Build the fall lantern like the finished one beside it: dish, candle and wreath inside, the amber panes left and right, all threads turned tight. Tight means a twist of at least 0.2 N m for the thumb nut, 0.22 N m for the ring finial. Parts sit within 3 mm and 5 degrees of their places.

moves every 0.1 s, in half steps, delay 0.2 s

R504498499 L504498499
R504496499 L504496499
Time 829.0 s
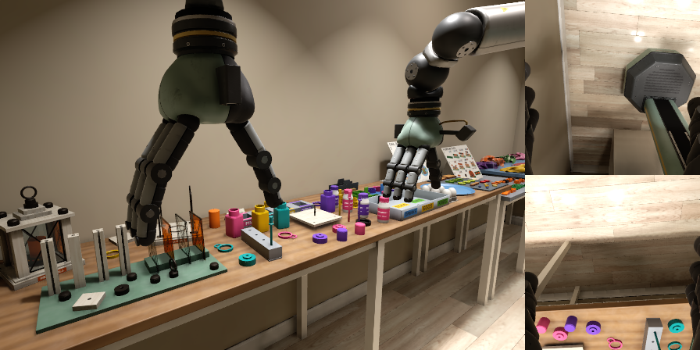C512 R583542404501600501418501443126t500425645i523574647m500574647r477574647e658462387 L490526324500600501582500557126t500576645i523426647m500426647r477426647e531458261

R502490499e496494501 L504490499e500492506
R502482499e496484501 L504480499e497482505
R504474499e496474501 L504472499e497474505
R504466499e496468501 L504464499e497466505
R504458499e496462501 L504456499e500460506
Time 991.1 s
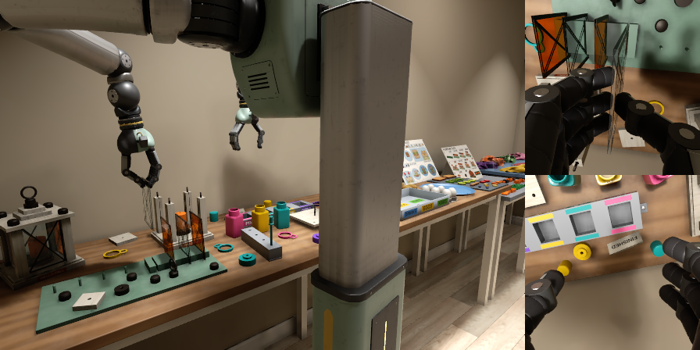C512 R483529544500600500411500455085t500449645i523549647m500551647r477549647e552432555 L417539453511599508413513453000t500509643i523494646m500495646r477495646e392448382

L489472610498574501500
L492478612500574500500
L491486610502572499500
L491492608502574501500
L491496608501578502500e562482635
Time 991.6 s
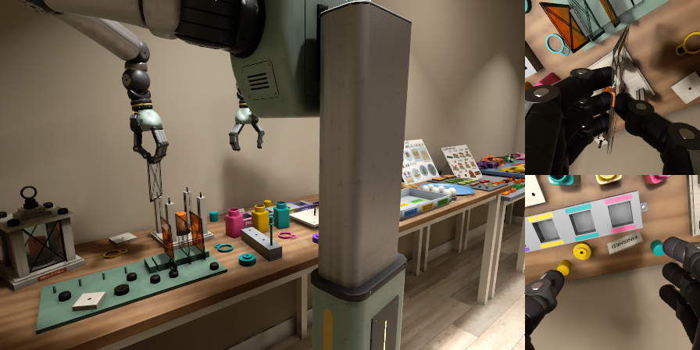C512 R483530545500600500411500455085t500449645i523549647m500551647r477549647e552432555 L415530482513599498402513515000t500509643i523494646m500495646r477495646e397435416

L492500603501572502500e573486630
L493500599502564501500
L495504576502548501500
L497512544502528501500
L496516518502512501500
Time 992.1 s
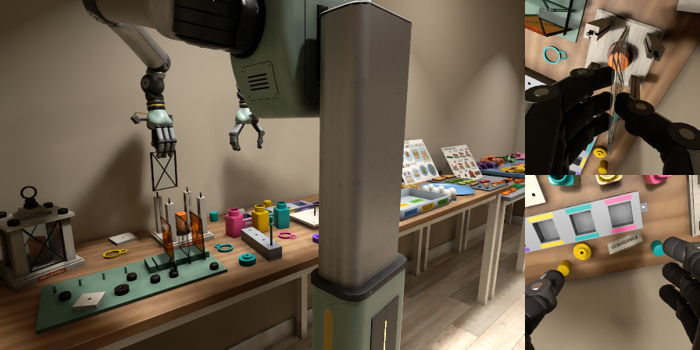C512 R484530545500600500411500455085t500449645i523549647m500551647r477549647e553432555 L412530510509599491430513570000t500509643i523494646m500495646r477495646e414433447

L498510501
L497504497
L499500496500500500500
L501500498
hold
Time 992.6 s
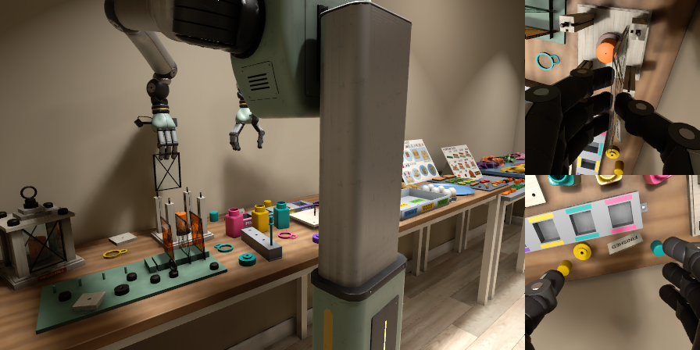C512 R483529545500600500411500455085t500449645i523549647m500551647r477549647e553432555 L411533514508599491436512576000t500509643i523494646m500495646r477495646e417435450

hold
L504508509499502498500
L506516521499504496500
L507520527499504496500
L504518524499504498500
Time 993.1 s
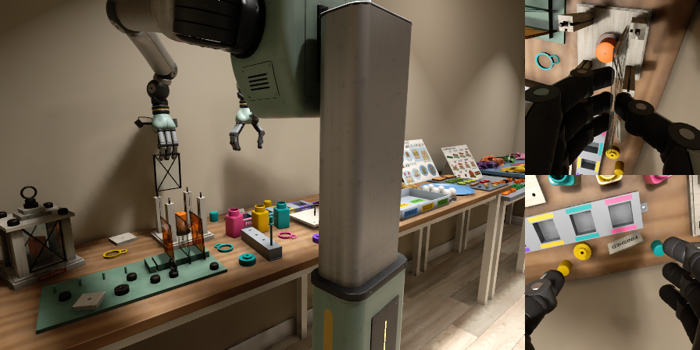C512 R484529545500600500411500455085t500449645i523549647m500551647r477549647e553432555 L412534516509599490438513577000t500509643i523494646m500495646r477495646e420438454

L504510514
hold
L500498494
hold
hold
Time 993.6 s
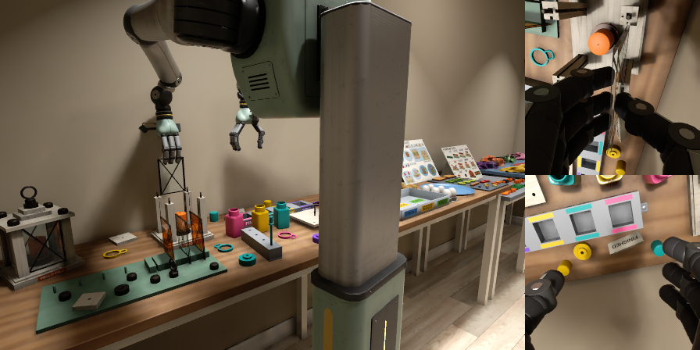C512 R484530545500600500411500455085t500449645i523549647m500551647r477549647e553432555 L413537521510599489440515578000t500509643i523494646m500495646r477495646e423441458

hold
L501500496
L500500494t500473483i500515492r500517491
hold
hold
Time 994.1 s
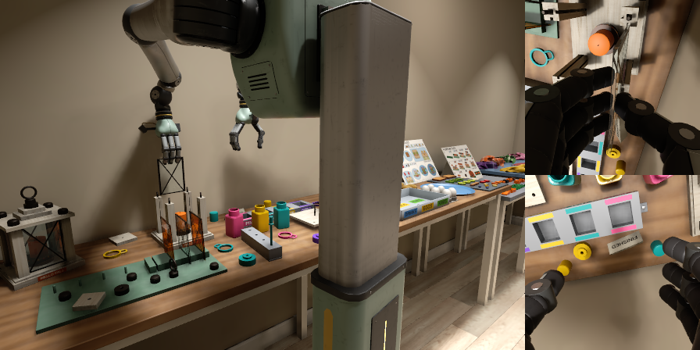C512 R484530545500600500411500455085t500449645i523549647m500551647r477549647e553432555 L412538521510599489439514578000t500509643i523494646m500495646r477495646e423441458

hold
hold
L501502496
L501504496
L501506496
L499506496
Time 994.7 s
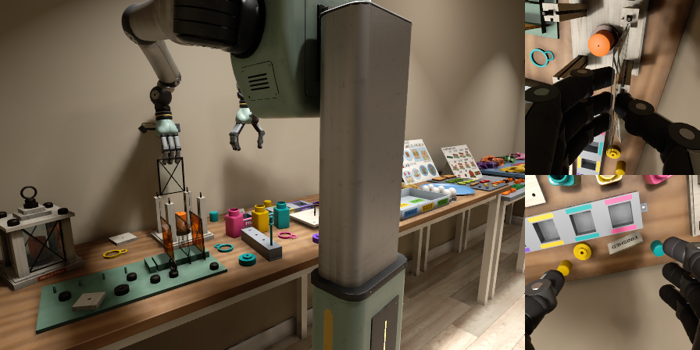C512 R484530545500600500411500455085t500449645i523549647m500551647r477549647e553432555 L412538520510599489439514578000t500509643i523494646m500495646r477495646e423441458

L501506496
hold
L501500496
hold
hold
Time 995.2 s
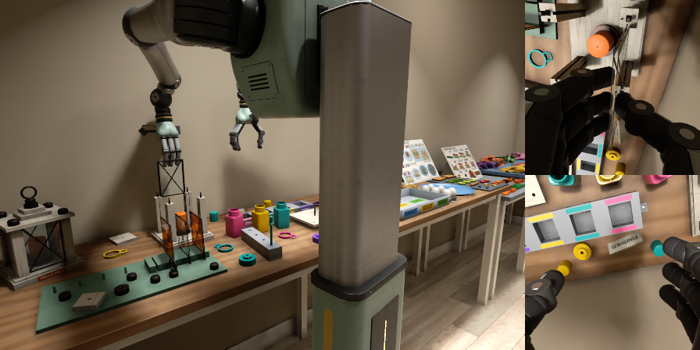C512 R484530545500600500411500455085t500449645i523549647m500551647r477549647e553432555 L412540521510599489439514578000t500509643i523494646m500495646r477495646e423442458

L503514495
L503532495
L500548494
L499556496
L501566496e512564513
L503572495
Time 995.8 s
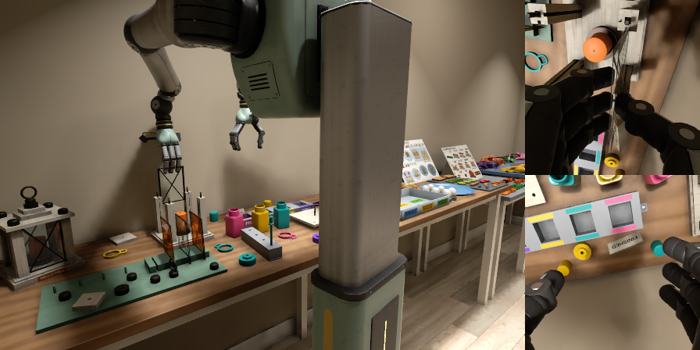C512 R484530545500600500411500455085t500449645i523549647m500551647r477549647e553432555 L412550520510599489439515578000t500509643i523494646m500495646r477495646e423449459

L503576495
L501570498e527568518
L501554496e526562514
L503538495e523544509
L500526494e519528508
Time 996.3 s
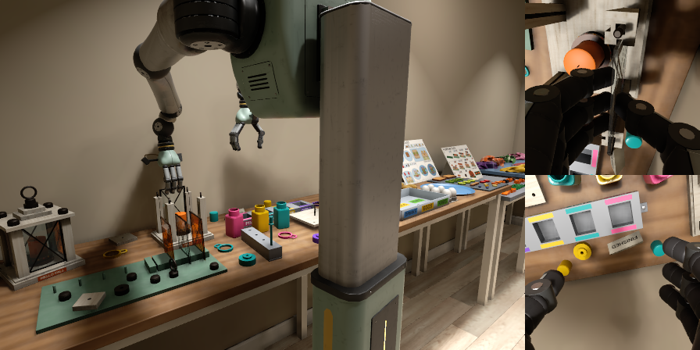C512 R484530545500600500411500455085t500449645i523549647m500551647r477549647e553432555 L412569521510599489440515578000t500509643i523494646m500495646r477495646e427465462

L503520495e519520508
L501508496e514512505
hold
hold
Lt500473484r500518490
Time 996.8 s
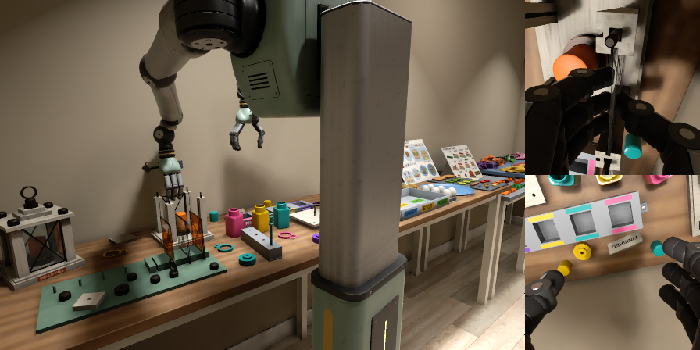C512 R484529545500600500411500455085t500449645i523549647m500551647r477549647e553432555 L412573521510599489439514578000t500509643i523494646m500495646r477495646e429469463

Lt500479489i500511495m500512494r500514493
Lt500493497i500504498m500504498r500505498
Lt500501500i500499500m500499500r500499500
hold
Lt500501500m500499500r500499500
Li500499500
Lt500503500i500497500m500497500r500497500
Lt500508500i500491500m500491500r500491500
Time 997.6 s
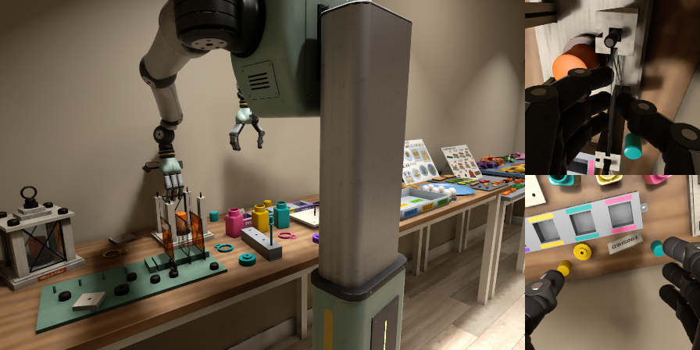C512 R484530545500600500411500455085t500449645i523549647m500551647r477549647e552432555 L412573521510599489439514578001t500511644i523492646m500492646r477493647e429469463

Lt500510500m500490500r500489500
Lt500507501m500493500r500492500
Lt500503501
Lr500499500
L500494494t500499500
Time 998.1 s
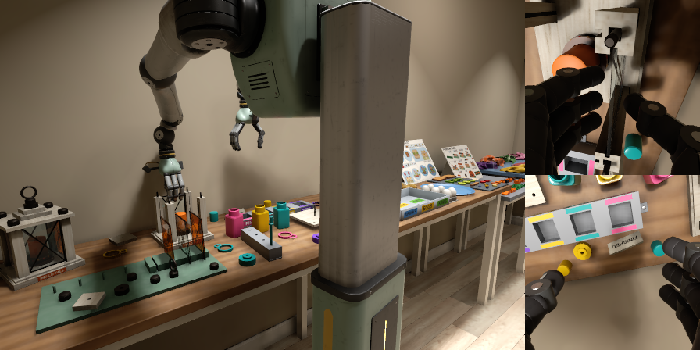C512 R484530545500600500411500455085t500449645i523549647m500551647r477549647e553432555 L412573521510599489439514578018t500520644i523484646m500483646r477483646e429469463

L500476494t500499500
L502454493500498500500
L506436484500492500500
L512436466500480500500
L521454437500460500500
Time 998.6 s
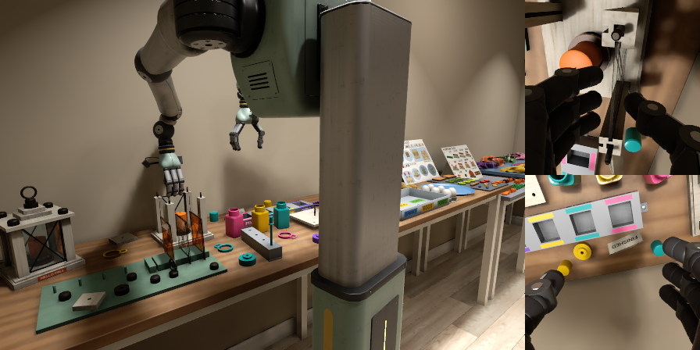C512 R484530545500600500411500455085t500449645i523549647m500551647r477549647e553432555 L413565520510599489437514577018t500519645i523483646m500483646r477483646e424462460

L530476409500442500500
L537488395500432500500
L542492392500428500500
L544496391500428500500
L546500391499426498500
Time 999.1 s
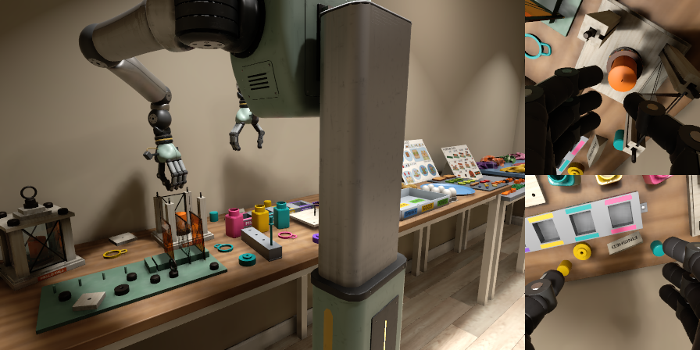C512 R483529545500600500411500455085t500449645i523549647m500551647r477549647e553432555 L420558498513599497407513535018t500519645i523483646m500483646r477483646e401459433

L546504391499426498500
L544508389498426499500
L541510396498430499500
L538512407498436501500
L531510428498448501500
